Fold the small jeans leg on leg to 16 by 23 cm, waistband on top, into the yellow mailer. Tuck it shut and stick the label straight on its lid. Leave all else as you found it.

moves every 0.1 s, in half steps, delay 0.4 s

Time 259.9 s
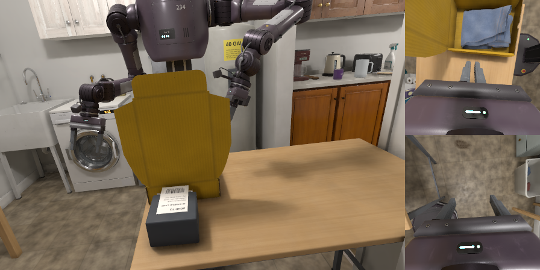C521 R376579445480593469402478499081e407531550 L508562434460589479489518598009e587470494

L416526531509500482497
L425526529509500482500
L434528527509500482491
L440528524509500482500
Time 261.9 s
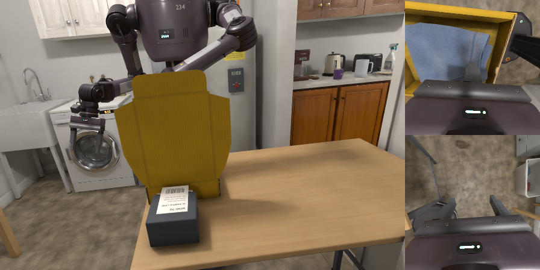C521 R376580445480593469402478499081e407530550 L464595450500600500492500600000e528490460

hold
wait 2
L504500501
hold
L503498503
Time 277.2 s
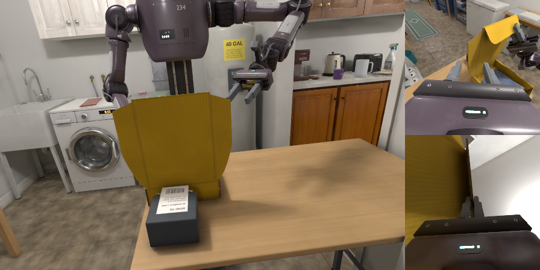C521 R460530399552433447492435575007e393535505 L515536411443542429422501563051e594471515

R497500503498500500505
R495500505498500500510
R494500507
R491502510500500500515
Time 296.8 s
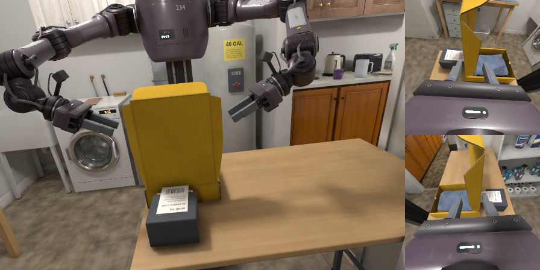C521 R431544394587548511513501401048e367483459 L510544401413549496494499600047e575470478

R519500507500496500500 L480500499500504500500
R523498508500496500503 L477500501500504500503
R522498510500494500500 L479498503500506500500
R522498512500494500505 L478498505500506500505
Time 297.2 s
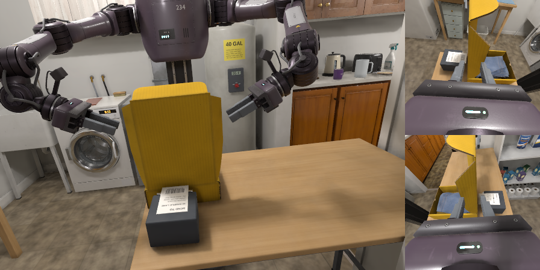C521 R434543390587548515515503401037e373479454 L507543397412548499497497600037e572470475

R522498512500494500500 L480498505500506500500
R521498514500494500500 L480498507500506500500
R522498512498494500500 L480498505500506500500
R522498510500494500500 L481498503500506500500
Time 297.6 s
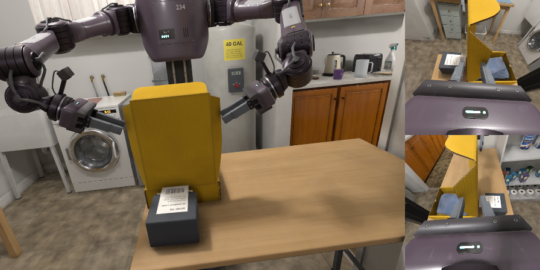C521 R438543391586548518519503402037e376479452 L503543397413548502501497600037e569470472

R521498507500494500500 L481498503500506500500
R519498507500494500500 L483498504500506500500
R516498510500494500500 L484498506500506502500
R514498512499494498500 L484498506498506501500
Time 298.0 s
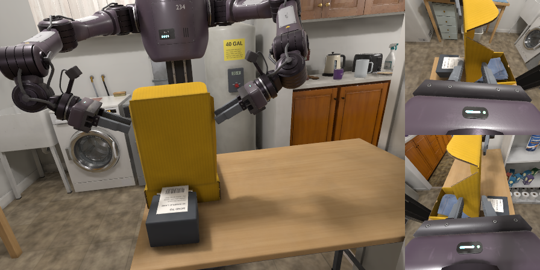C521 R442543392585548522524503403042e379478450 L499543397413549506505497600042e566470470

R511500513494496499500 L488498507492504500500
R511500515488498499500 L489498512488502499500
R509502523486500499500 L490500516486500499500
R508504527486500497497 L491502520486500499497
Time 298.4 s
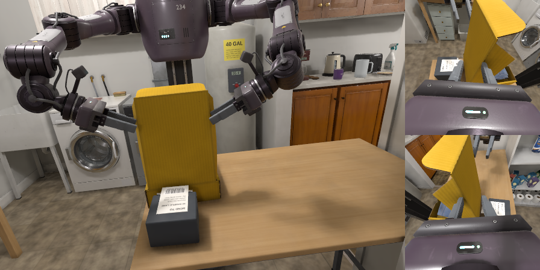C521 R445543393584548527529503404042e384476448 L496543397413548511510497599043e563470467

R507506531486498497497 L490504524486502499500
R506506532486498499500 L491504529485502500500
R506506534486500499500 L490506533485500500500
R505506536486500499500 L489506534486500499500
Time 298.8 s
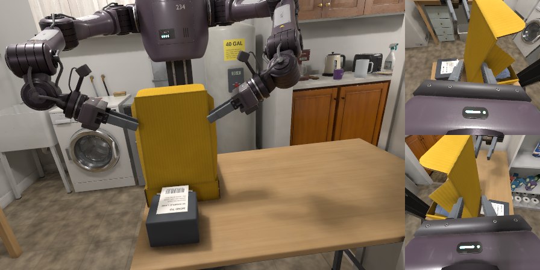C521 R446543395583549526531496405042e379478450 L495543400414550510513503599043e564469469

R504504526 L492502525
R506500510
L493498502
hold
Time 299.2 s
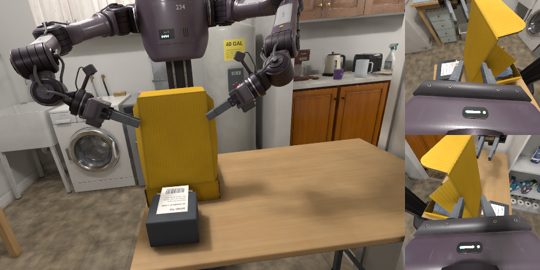C521 R445544401583550522533487407039e369482457 L494544405414551507516513598040e570467473

R507500504498502500500
hold
hold
R507500504
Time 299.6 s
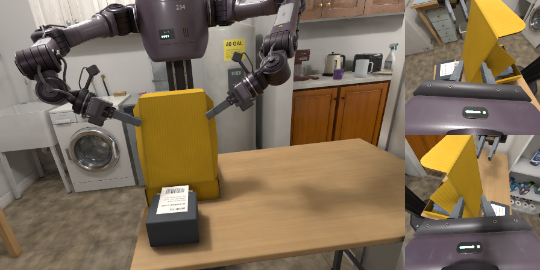C521 R445544404583551521534484407040e365483460 L494544408415552505516517597040e572466475

hold
R507500504500500500507 L493498502498500500507
R502500507496492507500 L497500505496506493500
R496500507492486515514 L502500509495514486514
R492500508490482516500 L506498510494518484500
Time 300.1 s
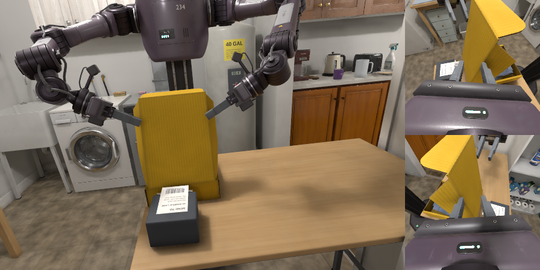C521 R445544404583551521534483407039e365483460 L494544408415552505516517597040e572466475

R488500507489482518521 L508498508494518482521
R489498510489480518500e529464476 L508498510495520480500
R489498510491480518527e532454473 L508498510495520480507
R492498508491480518500e535454474 L508498510492520482500
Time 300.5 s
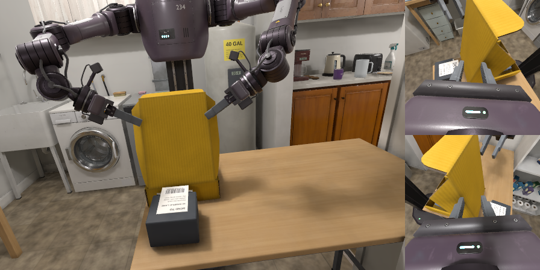C521 R445544404578558525542482411039e367480458 L494544409419558510525518595040e570463473

R492498506489480518507e535458476 L508498508492520482507e464482479
R492498506489480518500e538462479 L506500508494520482500e460488480
R492500506491482518500e538466481 L506500508494520482500e458490479
R497500505492486515500e531476485 L503498505496514484500e467492482
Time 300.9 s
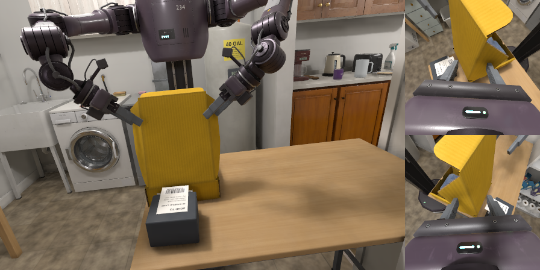C521 R442544406565569532557483420067e371472453 L496544410431570519541517589067e564456469

R500498506494492509503 L501498504495508488503
R500498506494494507500 L499498506494506492500
R502498507492494508500 L499498506494506492500e487502493
R505498505492494508500 L497498503494504492500
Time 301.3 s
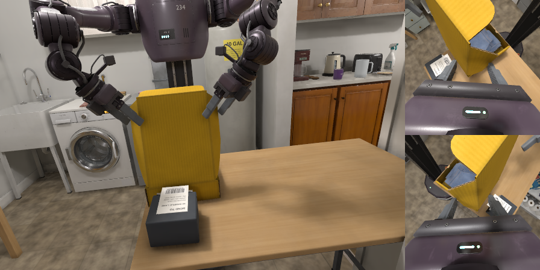C521 R441545406550579534570486430074e376464450 L497544411444579524557515581074e558451465

R505498505492496506504 L495500503496504493504
R505500503492496506500 L495500503496506491500
R505500503494494507500 L495500503494506490500
L495498503
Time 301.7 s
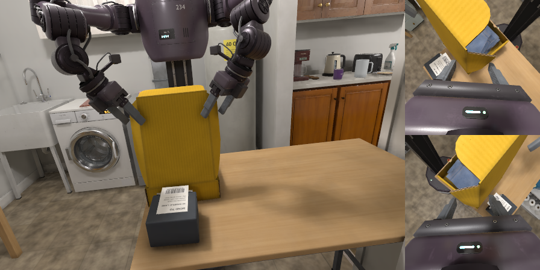C521 R441544407543584532574487435077e378461449 L497544412451584523561514578077e556449464

hold
hold
R501498504
hold
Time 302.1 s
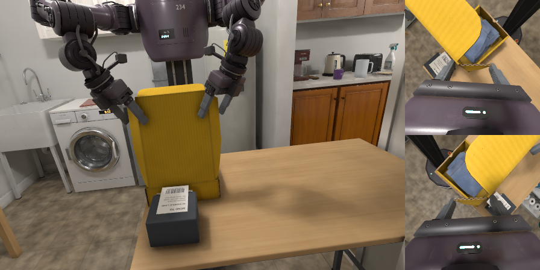C521 R442545407538587530578488438081e378460449 L496544412457588522565513575081e553447463

hold
hold
L503500505
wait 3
R503498505498500501500 L497498503
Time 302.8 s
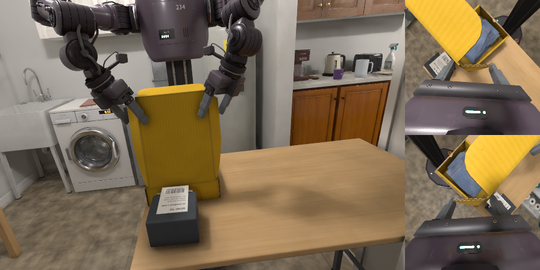C521 R442545407538588530578488438081e379460449 L496544412457588522565513575081e553447463

R505498505498500501497 L495498503498500500497
R507498506498500500500 L493498504
R508498508496500499510 L492498506499502498500
R509500513494500500500 L487500509497502497500
R511502515494500500506 L484502513494500499507
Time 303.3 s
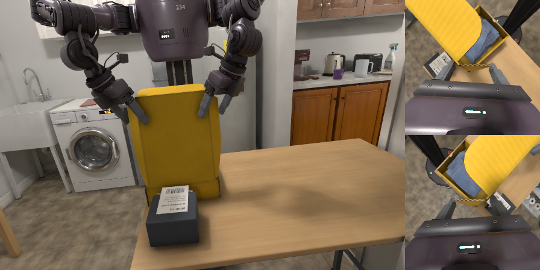C521 R442545407537588529578487438081e378460449 L496544412457588522565513575081e553447463

R512502517494500500500 L484502517492500500500
R514504520494500499500 L485504517492500500500
R514502518492500498500 L485504519494500500500
R512502517492498498500 L486504515494500500500
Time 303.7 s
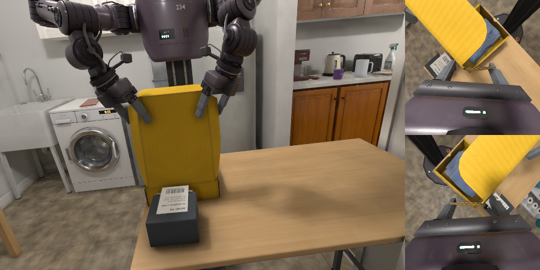C521 R444545408537589526578486439083e377460450 L494545413459589520566514574079e553447463

R515502516492498498500 L484502515494502500500
R518502517494498499500 L482502514492504500500
R518502517494496499500 L480504514493504502500
R518502519492494498500 L480504516493504502500
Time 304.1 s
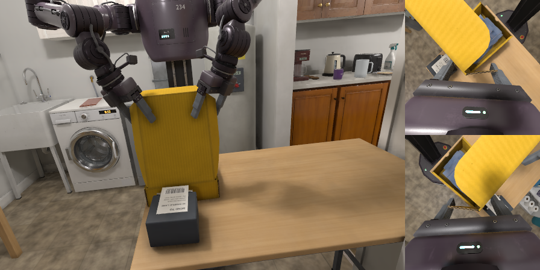C521 R446546411538590521577482439086e373461452 L491546416459590515565517574086e556447465

R520502519492494498490 L480504516494506500490
R520502517495492497500 L480504514494508500497
R519500513497492497490 L481502510
R518498509499490498509
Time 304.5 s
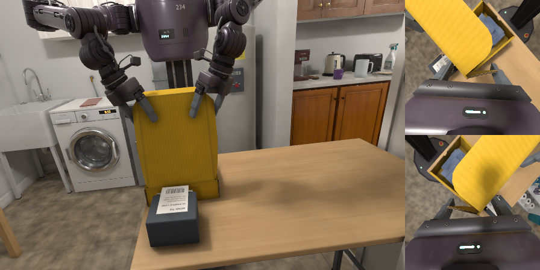C521 R447547414538591516576479438087e369462454 L490547418459591509563521575088e559447467

R516500512502484500500 L483500504500510502507
hold
hold
hold
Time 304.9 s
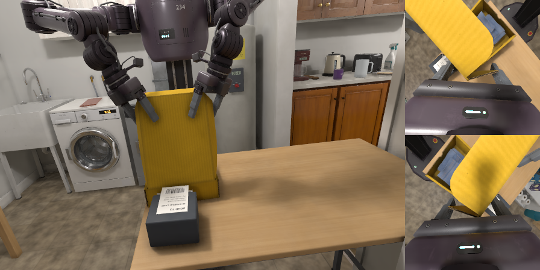C521 R447547415540591510573475436084e366463456 L489547419460591505562523575089e561447468

R513498507
R513498507500490500497
hold
hold
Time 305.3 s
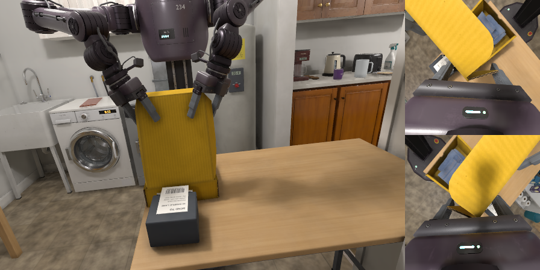C521 R448547416539591512575476438089e366463456 L488547419460592506563523574089e560447467

hold
R509498504509486496510 L489500503506512510510
R507496504517480490500 L489498503512514517503
R508496502519478488500 L488498505514514520500
R507496506520480486500 L488498505514514520500
R503496505516488487492 L494498509512510517500
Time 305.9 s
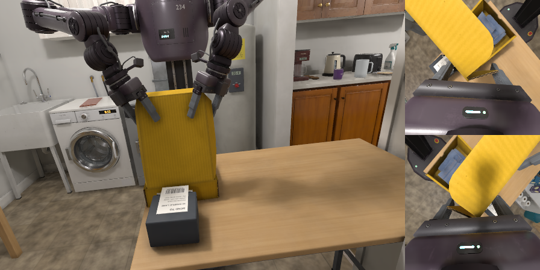C521 R448547416540591513575476438090e366463456 L488547419460591506563523574089e560447467

R502498507514494487491 L491500510510506517495
R506498508512498486500 L487500511508504516500
R509498506512498486500 L485502511508504516496
R509498504510498484500 L485500509508506516500
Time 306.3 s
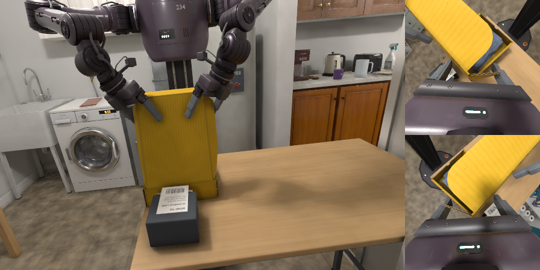C521 R448547416545584530579478443100e372464452 L487547419449584518564523573094e560451466

R509500513512494486492 L486502507508506516493
R512498511509494488500 L484502506504506516500
R513500516507490489500 L486502507500508515500
R515500516506490491500 L484502506499508512504
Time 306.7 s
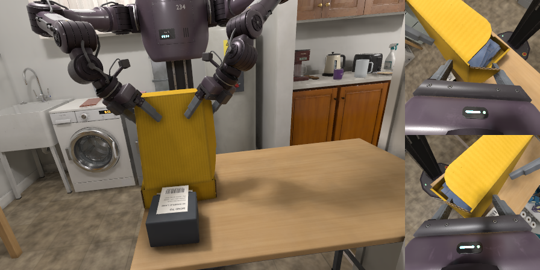C521 R449547416553576537576476439093e372466452 L486547420439576524560524576092e561455466

R517500516506490491494 L483502504499506512492
R517500516506490491500 L482502506499508514504
R516500518504488491500 L484504508499510514492
R517500516504488491500 L484502508499510512500
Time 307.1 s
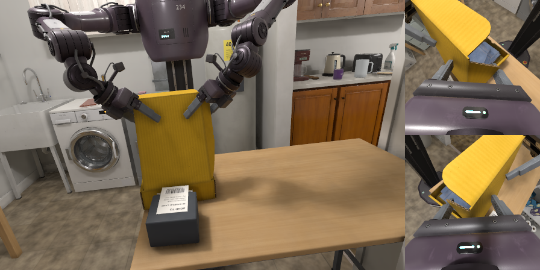C521 R449548417560569540572473436089e372469452 L484547421432569527557525578090e562459467

R515500514506490493500 L485502509500508510500
R512500511 L490500508500508508500
L496498509499508504490
hold
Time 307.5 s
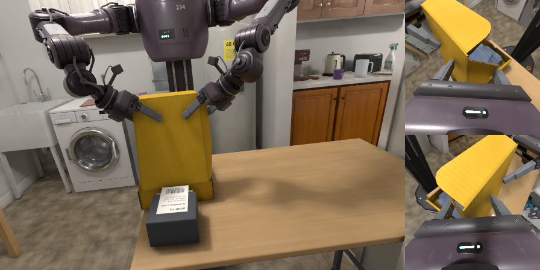C521 R451548418566563542570470435084e372472453 L482548422427563527554529580086e564463468

L497500512500506498504
hold
hold
R501498504500500500500 L500498502500500500500
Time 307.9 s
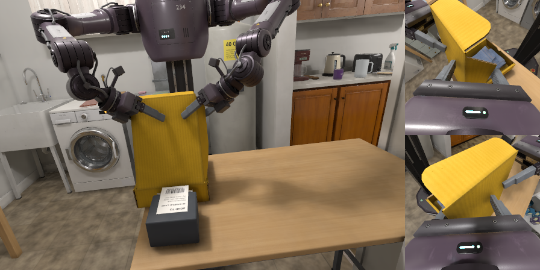C521 R453548419565560546571471436083e374473452 L481548421424559527553532579078e564465468

hold
hold
hold
hold
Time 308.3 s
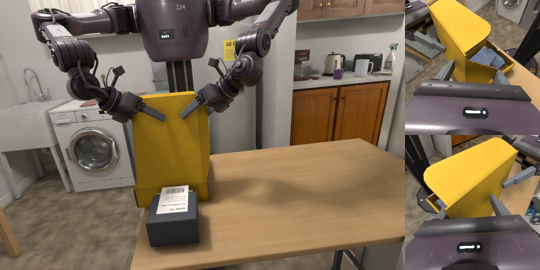C521 R453548419565561546572471437083e374472452 L481548422424559527553532579083e564465468

hold
hold
L517496498
L533494492500500500497
L537494491
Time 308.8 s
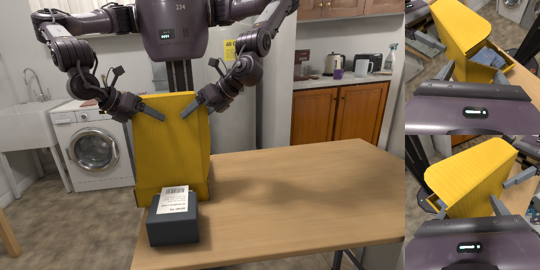C521 R453548419565561546572471436083e374472452 L481548421424559527553532579083e564465468

L532496494500500500496
L529496493
L526494494
L521496497498498500500
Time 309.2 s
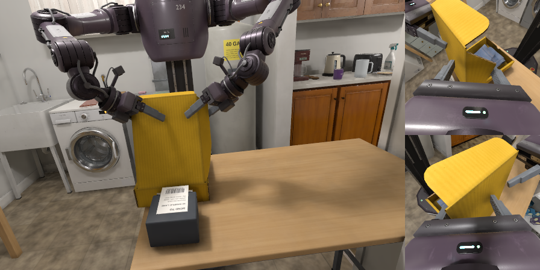C521 R453548420565560546572471437083e374472452 L485547420424560527553532579083e564465468

L515498498498498500489
L511498499
L506498500500500500490
L506498500
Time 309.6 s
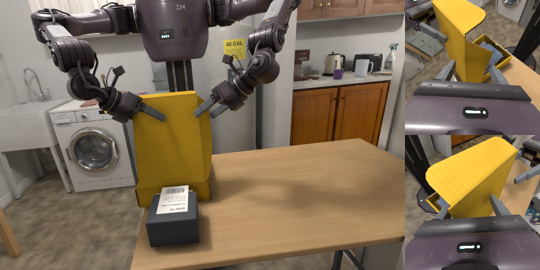C521 R453548420565560546571471436083e374473452 L491546418424560526553532579079e565463469

L506500501500498500490
L504500501
L504500501500500500490
L502498500500500500500
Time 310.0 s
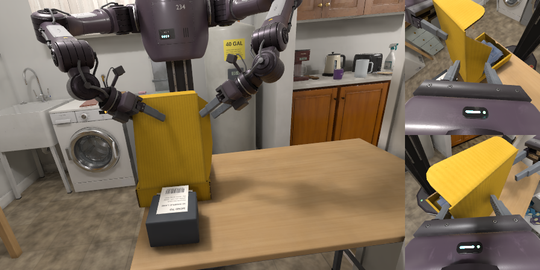C521 R453548420565560546572471436083e374473452 L493546417424560526552532579058e566463469

L501498502
hold
hold
hold
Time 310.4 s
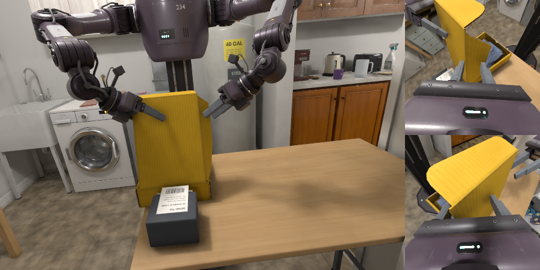C521 R453548420565560546572471437083e374472452 L494546416424560525551532579038e566463469

L494500507501496502504
L489500512501494502507
L488500514500494502500
L489500510500494502509
L488500507
L488500505500496500500
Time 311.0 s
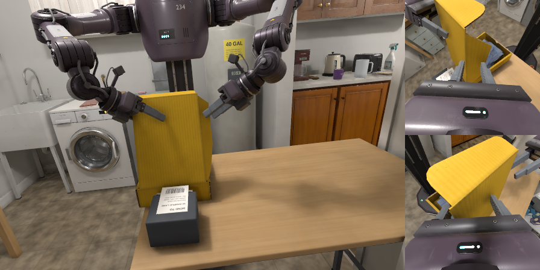C521 R453548420565560546572471436083e374472452 L494547416423559524550532580038e567464470

L486500505500496500500
L488500507500496502506
L488498505
L488500505500498502500
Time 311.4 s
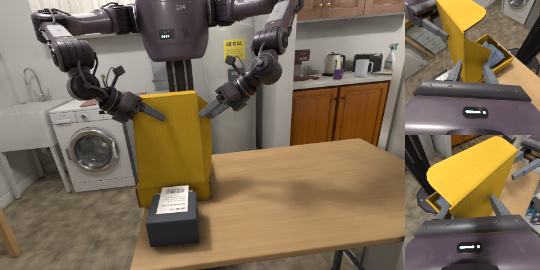C521 R453548420565560546572471437083e374472452 L492547418422558522547532582048e569465472

L486500505
L488500505
L489498503
L489500503500500500503
